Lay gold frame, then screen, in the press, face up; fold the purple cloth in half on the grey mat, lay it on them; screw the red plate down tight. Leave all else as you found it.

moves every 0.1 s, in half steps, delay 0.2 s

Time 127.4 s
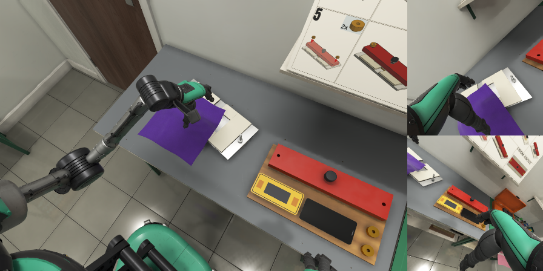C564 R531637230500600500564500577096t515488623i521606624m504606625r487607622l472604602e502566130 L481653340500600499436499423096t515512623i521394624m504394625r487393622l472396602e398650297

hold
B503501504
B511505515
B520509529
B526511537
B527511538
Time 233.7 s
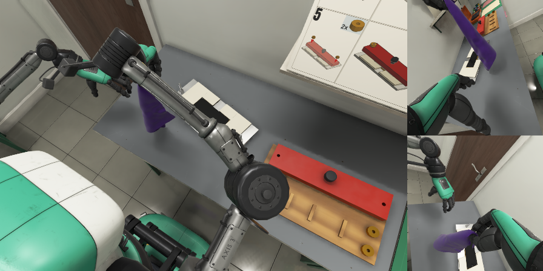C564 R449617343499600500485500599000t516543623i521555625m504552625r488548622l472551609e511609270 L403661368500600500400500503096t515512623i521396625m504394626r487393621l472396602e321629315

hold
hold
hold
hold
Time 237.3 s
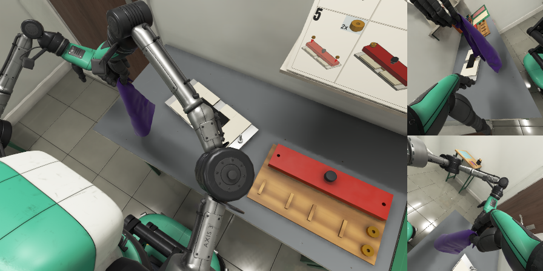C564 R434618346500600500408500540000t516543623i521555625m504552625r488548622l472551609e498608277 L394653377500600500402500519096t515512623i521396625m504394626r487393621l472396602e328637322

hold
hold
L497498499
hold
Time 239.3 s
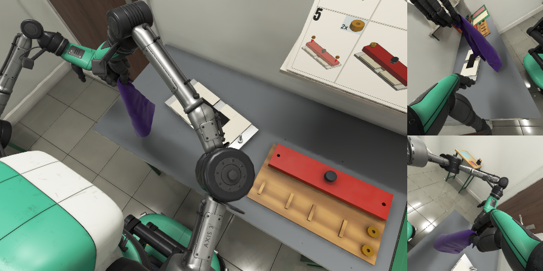C564 R434618346500600501408500540000t516543623i521555625m504552625r488548622l472551609e498608277 L393653377500600500402500519096t515512623i521396625m504394626r487393621l472396602e328637322

hold
hold
hold
hold
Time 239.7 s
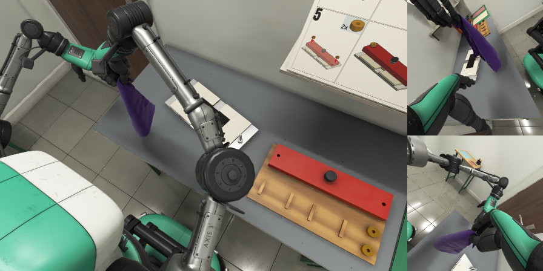C564 R434618346500600501408500540000t516543623i521555625m504552625r488548622l472551609e498608277 L393653377500600500402500519096t515512623i521396625m504394626r487393621l472396602e328637322

hold
hold
hold
hold
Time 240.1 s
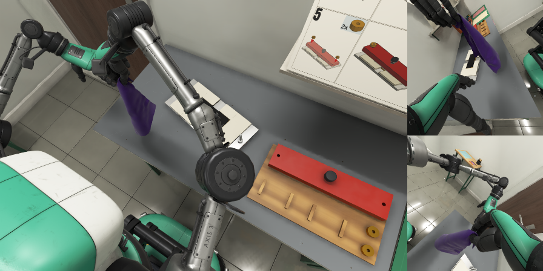C564 R434618346500600501408500540000t516543623i521555625m504552625r488548622l472551609e498608277 L393653377500600500402500519096t515512623i521396625m504394626r487393621l472396602e328637322

hold
hold
hold
hold
hold
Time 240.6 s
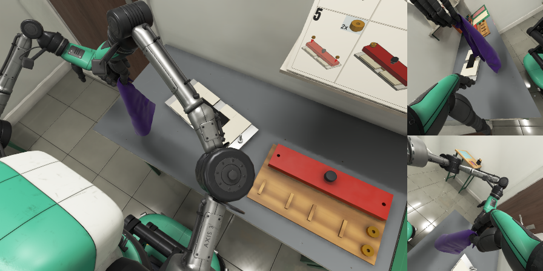C564 R434618346500600501408500540000t516543623i521555625m504552625r488548622l472551609e498608277 L393653377500600500402500519096t515512623i521396625m504394626r487393621l472396602e328637322

hold
hold
hold
R503498493502488499500e500492500 L516502495493490497500t500495502i500505501m500505500r500506500l500503502
R506498487504474495500e501486494 L531506490486480497500t500490502i500510501m500511500r500512500l501507504
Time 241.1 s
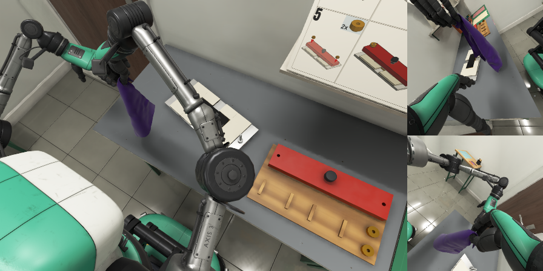C564 R434618346500600501408500540000t516543623i521555625m504552625r488548622l472551609e498608277 L393653377500600500402500519096t515512623i521396625m504394626r487393621l472396602e328637322

R508498483507468493500e505486492 L538510486481474496500t500490501i500510500m500511500r500513500l501509504
R507498481508466495500e506484491 L541508486478472495500t500488500i500506499m500511500r500513500l501509504
R509500480507466493500e505486492 L542510484478472495500t500490500i500507499m500512500r500506500l500507503
R509498480507466493500e501480494 L543508485480472494500t500496500i500499500m500501500r500504500l500506502
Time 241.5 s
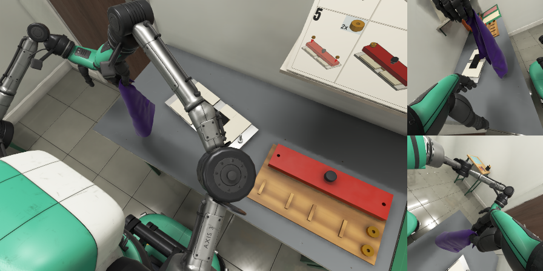C564 R435618344503600505403502523000t516543623i521555625m504552625r488548622l472551609e498606276 L400655374503599489400504504080t516502625i521408626m504405626r487406621l473404607e328638322

R507500481507466493500e501480494 L543510485480472494500t500494500i500504500m500501500r500505500l500506501
R507500481507466493500e503484493 L542510484480472494500t500499500i500502500m500503500r500503500l500502500
R510500482506466494500e500482493 L542510484478472495500t500497500r500503500l500501500e495498496
R509498480506466494500e500480493 L540510485478472495500t500501500i500499500m500500499e499504498
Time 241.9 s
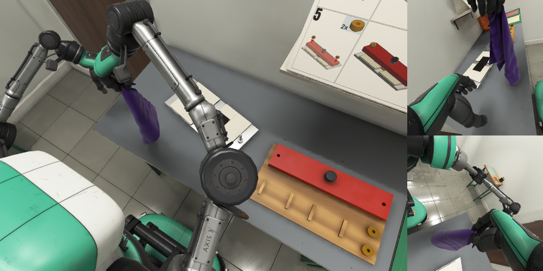C564 R437618340506599512400506497000t516543623i521555625m504552625r488548622l472551609e499602275 L409657371511596475402506483067t515493625i521412626m504411626r487414621l473413609e329640322

R509500480507466493500e500490496 L540512485480472494500t500491500i500504500m500501500e498508497
R507498481507466493500e499496498 L541510486480472494500t499499500i500501500m500502500
R507500481507466493500 L542510484480472494500t500498500m500502500
R507500481507466493500 L542510484480472494500t500503500i500501500
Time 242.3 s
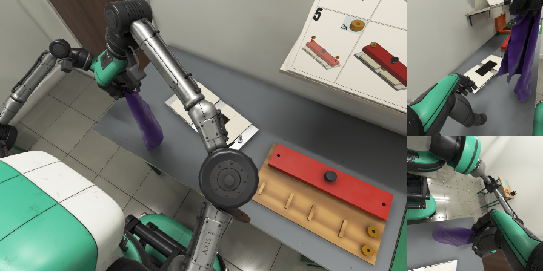C564 R439618337507598519404512473000t516543623i521555625m504552625r488548622l472551609e499599273 L418659367521591463408505462059t515489625i521415626m504414625r487415621l473413609e328641321

R510498482507466493500 L535510485481474496500
R510500482506466494500 L529508486485478498500
R508500483506468494500 L518504491492486498500
R508500486506474494500
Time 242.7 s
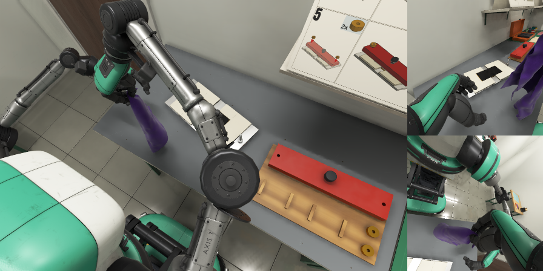C564 R441618333506596527415519451000t516543623i521555625m504552625r488548622l472551609e500599273 L427661363531584455417501444060t515491625i521415626m504415625r487415621l473413609e328642321

R504500491503486498500
hold
hold
R500498500
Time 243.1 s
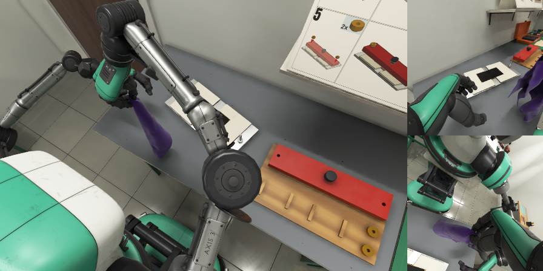C564 R442618331504595531424523439000t516543623i521555625m504552625r488548622l472551609e500600273 L429661363534582455420500440060t515491625i521416626m504415625r487415621l473413609e328642320

hold
hold
hold
hold
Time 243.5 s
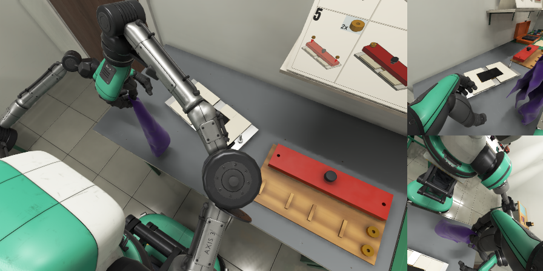C564 R442618331503595530424522439000t516543623i521555625m504552625r488548622l472551609e500600273 L429661363534582455420500441060t515491625i521416626m504415625r487415621l473413609e327642320

hold
hold
hold
hold
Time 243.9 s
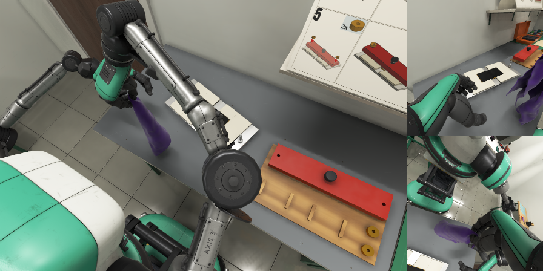C564 R442618331504595530424522439000t516543623i521555625m504552625r488548622l472551609e500600273 L429661363534582455420500441060t515491625i521416626m504415625r487415621l473413609e327642320

hold
hold
hold
hold
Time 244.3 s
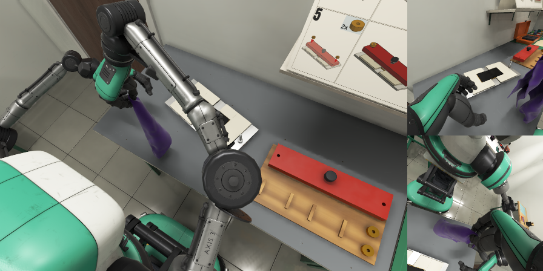C564 R442618331504595530424522439000t516543623i521555625m504552625r488548622l472551609e500600273 L429661363534582455420500441060t515491625i521416626m504415625r487415621l473413609e327642320

hold
hold
hold
hold
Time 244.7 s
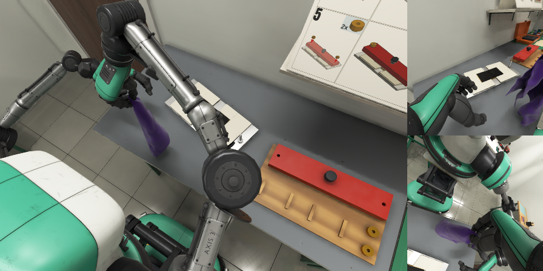C564 R442618331504595530424522439000t516543623i521555625m504552625r488548622l472551609e500600273 L429661363534582455420500441060t515491625i521416626m504415625r487415621l473413609e327642320

hold
hold
hold
hold
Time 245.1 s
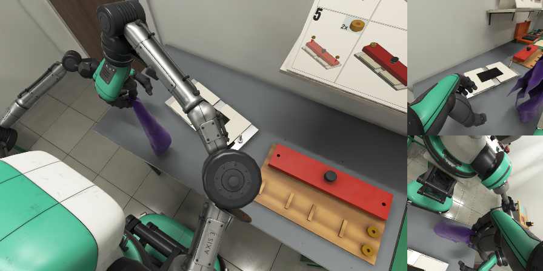C564 R442618331504595530424522439000t516543623i521555625m504552625r488548622l472551609e500600273 L429661363534582455420500441060t515491625i521416626m504415625r487415621l473413609e327642320

hold
hold
hold
hold
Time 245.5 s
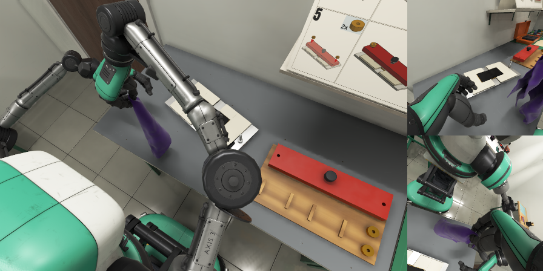C564 R442618331504595530424522439000t516543623i521555625m504552625r488548622l472551609e500600273 L429661363534582455420500441060t515491625i521416626m504415625r487415621l473413609e327642320

hold
hold
hold
hold
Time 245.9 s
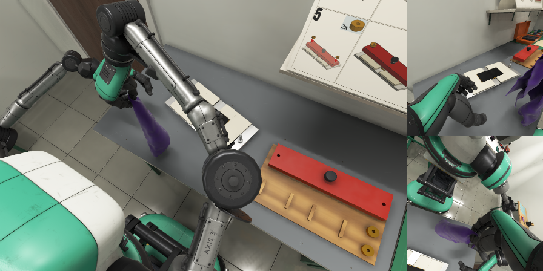C564 R442618331504595530424522439000t516543623i521555625m504552625r488548622l472551609e500600273 L429661363534582455420500441060t515491625i521416626m504415625r487415621l473413609e327642320

hold
hold
hold
hold
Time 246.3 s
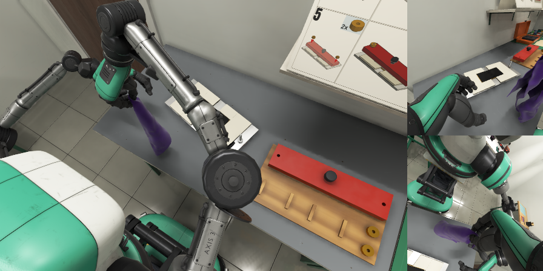C564 R442618331504595530424522439000t516543623i521555625m504552625r488548622l472551609e500600273 L429661363534582455420500441060t515491625i521416626m504415625r487415621l473413609e327642320

hold
hold
hold
hold
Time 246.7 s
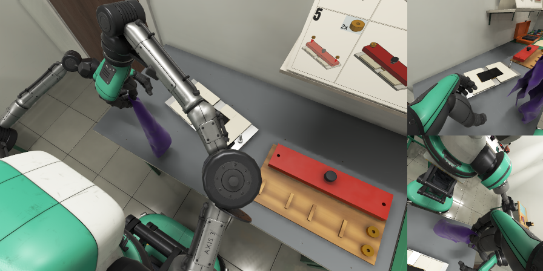C564 R442618331504595530424522439000t516543623i521555625m504552625r488548622l472551609e500600273 L429661363534582455420500441060t515491625i521416626m504415625r487415621l473413609e327642320

hold
hold
hold
hold
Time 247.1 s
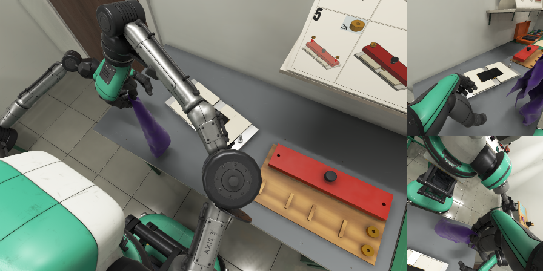C564 R442618331504595530424522439000t516543623i521555625m504552625r488548622l472551609e500600273 L429661363534582455420500441060t515491625i521416626m504415625r487415621l473413609e327642320

hold
hold
hold
hold
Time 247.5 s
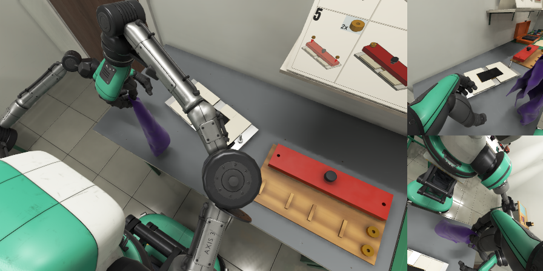C564 R442618331504595530424522439000t516543623i521555625m504552625r488548622l472551609e500600273 L429661363534582455420500441060t515491625i521416626m504415625r487415621l473413609e327642320

hold
hold
hold
hold
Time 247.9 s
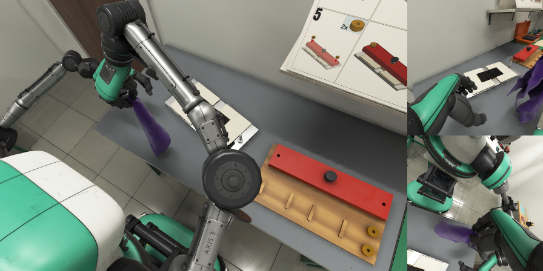C564 R442618331504595530424522439000t516543623i521555625m504552625r488548622l472551609e500600273 L429661363534582455420500441060t515491625i521416626m504415625r487415621l473413609e327642320

hold
hold
hold
hold
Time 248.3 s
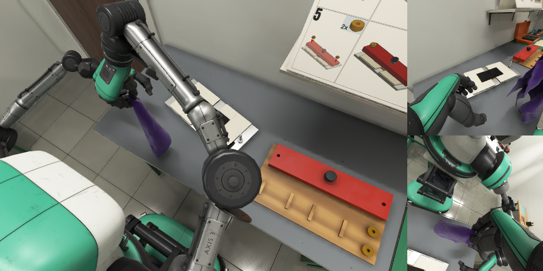C564 R442618331504595530424522439000t516543623i521555625m504552625r488548622l472551609e500600273 L429661363534582455420500441060t515491625i521416626m504415625r487415621l473413609e327642320

hold
hold
R508500509500508500500e501492497 L504506495491496494500t500496499i500504499m500505500r500505500l500505500
R516500518500518500500 L511514491484492486500
R521498522500524500500 L514518489481488484500t500496500i500505500m500505500r500505500l500505500
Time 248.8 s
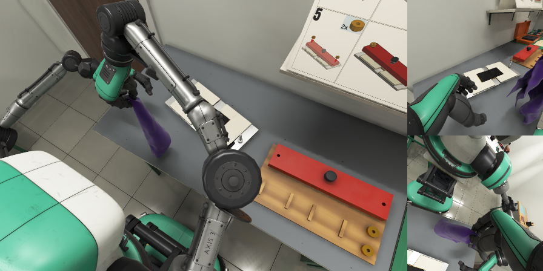C564 R442618331504595530424522439000t516543623i521555625m504552625r488548622l472551609e500600273 L429661363534582454420500440060t515491625i521416626m504415625r487416621l473413609e327642320

R521498522500526500500 L515520486481488484500t500499500i500501500m499500500r500503500
R521500522502526499500 L515522486479488482500t500493500i500504500m500501500
R521500522502526499500 L515520486479486482500t500499500i500502500m500502500l500501500
R518498522500522500500 L513518487482488486500t500496500i500502500m500502500
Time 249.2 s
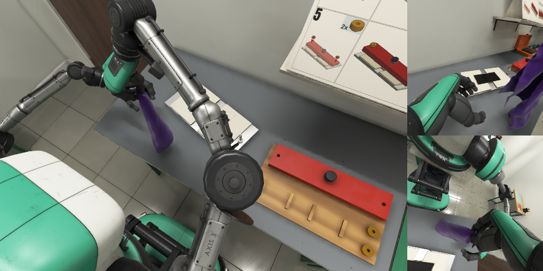C564 R447618336509595529414522454000t516543623i521555625m504552625r488548622l472551609e501599273 L432665360547570447425501434051t515486624i521421625m504420625r487422621l473419609e325642318

R515498517500518500500 L510514489485490488500t500488498i500506499m500504499
R508500509500512500500 L506508494492494491500t499500500i500500501m500501500
Lt500504500
R500498500502500499500 Lt500507501i500497501
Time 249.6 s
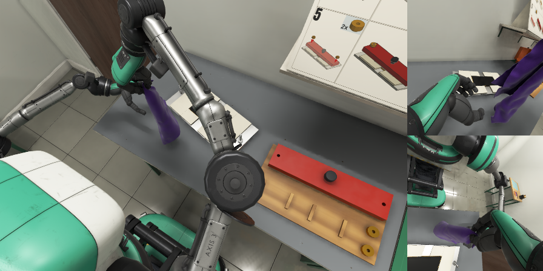C564 R450618340514595527408522468000t516543623i521555625m504552625r488548622l472551609e502599272 L435668357559558443431499428037t515477623i521426625m504424625r487422621l473420609e323643316

R500498500
Li500500499
hold
hold
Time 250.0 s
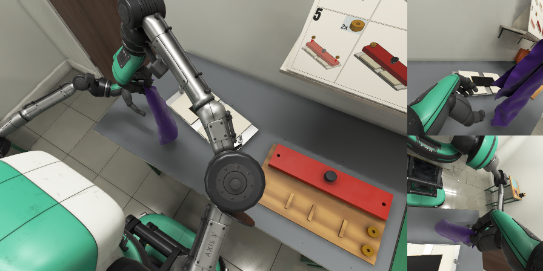C564 R451618340514595528408523468000t516543623i521555625m504552624r488548622l472551609e502599272 L435668357560557443431500428046t515484624i521423626m504423625r487422621l473420609e323643315

hold
hold
hold
hold
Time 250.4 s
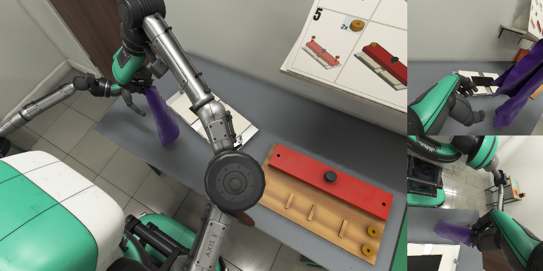C564 R450618340514595528408523468000t516543623i521555625m504552624r488548622l472551609e502599272 L435668357560557443431500428046t515484624i521423625m504423625r487422621l473420609e323643315

hold
hold
hold
hold
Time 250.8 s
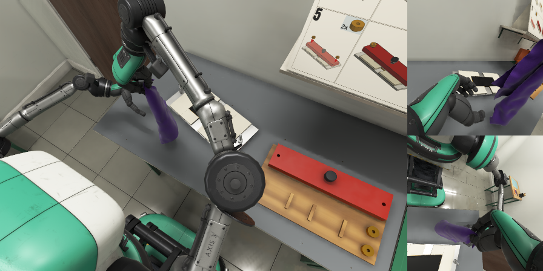C564 R450618340514595528408523468000t516543623i521555625m504552625r488548622l472551609e502599272 L435668357560557443431500428046t515484624i521423625m504423625r487422621l473420609e323643315

hold
hold
hold
hold
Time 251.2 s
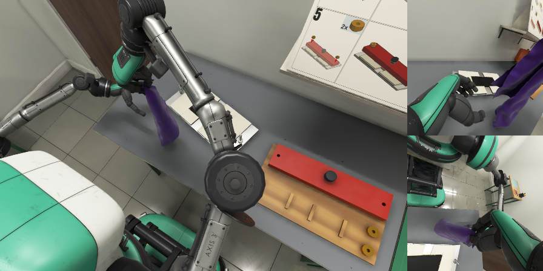C564 R450618340514595528408523468000t516543623i521555625m504552624r488548622l472551609e502599272 L435668357560557443431500428046t515484624i521423625m504423625r487422621l473420609e323643315

hold
hold
hold
hold
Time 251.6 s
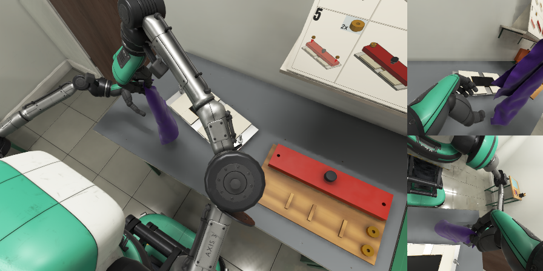C564 R450618340514595528408523468000t516543623i521555625m504552625r488548622l472551609e502599272 L435668357560557443431500428046t515484624i521423625m504423625r487422621l473420609e323643315

hold
hold
hold
hold
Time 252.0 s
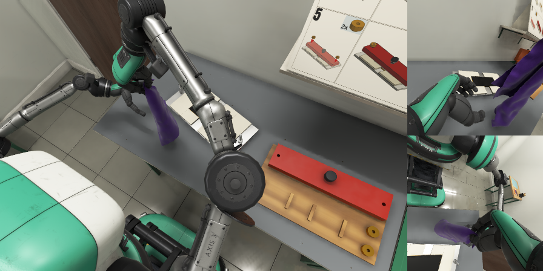C564 R450618340514595528408523468000t516543623i521555625m504552624r488548622l472551609e502599272 L435668357560557443431500428046t515484624i521423625m504423625r487422621l473420609e323643315

hold
L507500489492496491500t500495500i500504500m500504500r500504500l500504500
L513502480483490480500m500505500r500505500l500505500e491496489
L517504475477488474500t500495500i500504500m500505500r500505500l500505500
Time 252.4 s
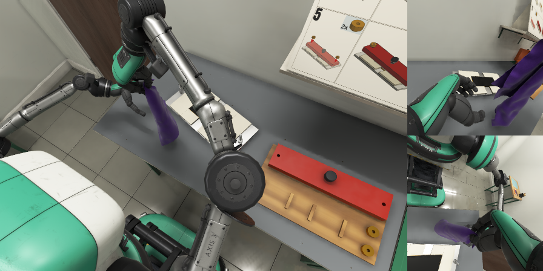C564 R450618340514595528408523468000t516543623i521555625m504552625r488548622l472551609e502599272 L435668357560557443431500428046t515484624i521423625m504423625r487422621l473420609e323643315

L517502475479486473500t500496500i500504500m500504500r500505500l500505500
L519502474482488478500t500499500i500499500m500499500l500503500
L521500477487492487500t500493499i500503500m500501500
L523498481493496493500t500498500i500501500m500502500
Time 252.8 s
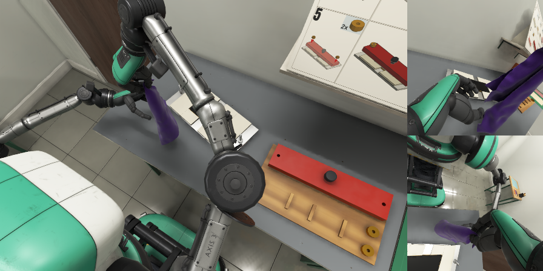C564 R450618340514595528408523468000t516543623i521555625m504552624r488548622l472551609e502599272 L439668352574535442438500421034t515478625i521429625m504429625r487429621l473427609e321645312

L525498480t500495499i500502500m500502500
L525498480t501488497i500506499m500504499
L526500481t500501500i500501500m500501500
L526500481
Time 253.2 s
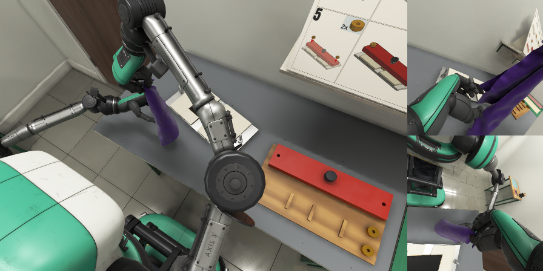C564 R450618340514595528408523468000t516543623i521555625m504552625r488548622l472551609e502599272 L445668348577529443440500420028t515473624i521430625m504431625r487430621l473428609e321648311

L523498483m500498501
L513498490
hold
hold
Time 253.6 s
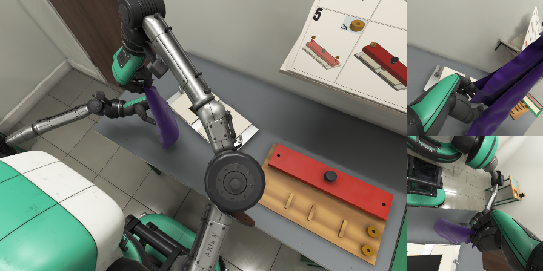C564 R450618340514595528408523468000t516543623i521555625m504552624r488548622l472551609e502599272 L450668344577529443440500420029t515475624i521431625m504431625r487430621l473428609e323649313

hold
hold
hold
hold
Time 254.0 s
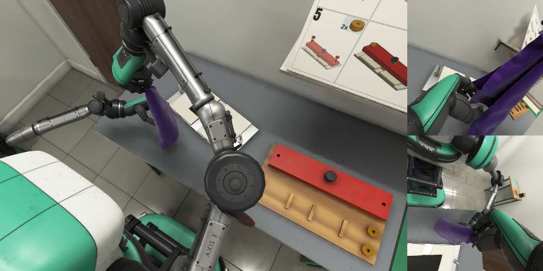C564 R450618340514595528408523468000t516543623i521555625m504552624r488548622l472551609e502599272 L450668344577529443440500420029t515475624i521431625m504430626r487430621l473428609e324649313

hold
hold
hold
hold
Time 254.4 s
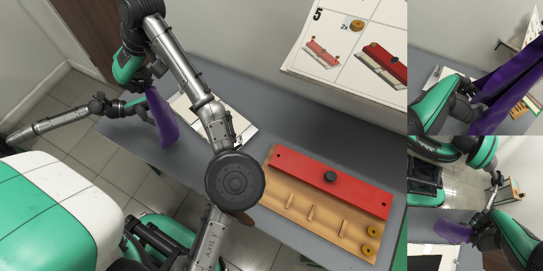C564 R450618340514595528408523468000t516543623i521555625m504552625r488548622l472551609e502599272 L450668344577529443440500420029t515475624i521431625m504430626r487430621l473428609e324649313

hold
hold
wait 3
L502496499t500497500i500502500m500504499r500503500l500503500
Lt500496500i500504500m500506499r500504500l500505500
